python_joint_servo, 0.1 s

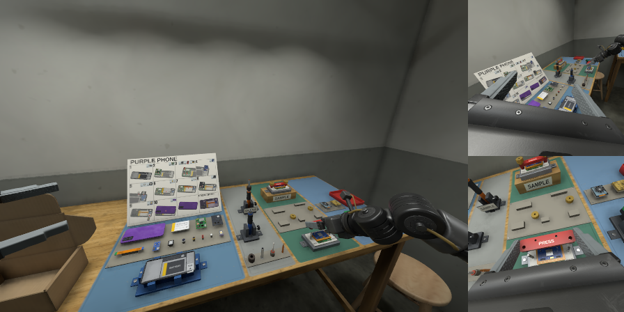R joints -20 75 41 131 -71 -29 -61, 464 -535 81, 78 -11 -62, -14 -99 0, 103. L joints 57 53 -16 120 -53 10 -108, 533 204 310, 46 -88 -7, -84 -41 -36, 110. Torso joints 589. Base. Camera 136 -35 509, 88 -36 -31, -38 -92 0
right.servo_j([-0.346, 1.302, 0.707, 2.284, -1.246, -0.512, -1.060])
right.gripper.move(0.103)
left.servo_j([0.992, 0.924, -0.276, 2.100, -0.924, 0.174, -1.884])
left.gripper.move(0.110)
torso.move(0.589)
base.move(0.000, 0.000, 0.000)

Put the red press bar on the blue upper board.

right.servo_j([-0.402, 1.294, 0.751, 2.317, -1.252, -0.519, -1.042])
right.gripper.move(0.093)
left.servo_j([0.990, 0.924, -0.276, 2.100, -0.923, 0.173, -1.885])
